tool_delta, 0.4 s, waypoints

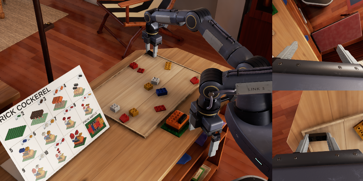R 93 1055 1611, 0 100 0, 64 0 -76, 47. L 214 816 751, 0 100 0, 38 0 -92, 110. Base. Camera 1084, 1 64 77, 100 -1 0

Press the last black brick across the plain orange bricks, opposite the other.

R464558474500499521490 L500500500500500500500 B500500500
